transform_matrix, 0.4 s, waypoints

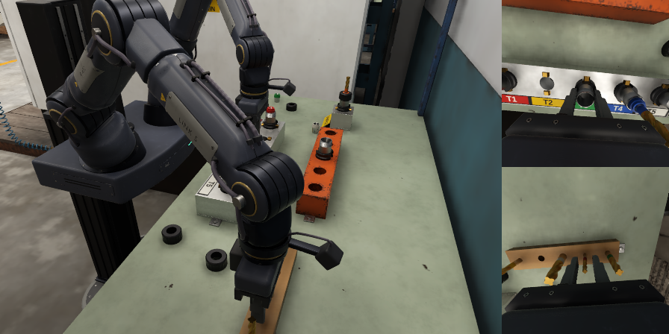R 561 -448 912, -1 0 -100, 1 -100 0, 27. L 402 1 953, 0 1 -100, 2 -100 -1, 32. Base. Camera 648 -771 1369, -26 81 -53, 95 32 1
right matrix: 1.000 0.007 -0.005 0.561 0.007 -1.000 0.002 -0.448 -0.005 -0.002 -1.000 0.912; gripper: 0.027
left matrix: 1.000 0.023 -0.002 0.402 0.023 -1.000 0.005 0.001 -0.002 -0.005 -1.000 0.953; gripper: 0.032
base: 0.000 0.000 0.000

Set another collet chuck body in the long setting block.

right matrix: 1.000 0.007 -0.004 0.561 0.007 -1.000 0.001 -0.449 -0.004 -0.001 -1.000 0.908; gripper: 0.000
left matrix: 1.000 0.023 -0.002 0.402 0.023 -1.000 0.005 0.001 -0.002 -0.005 -1.000 0.948; gripper: 0.047
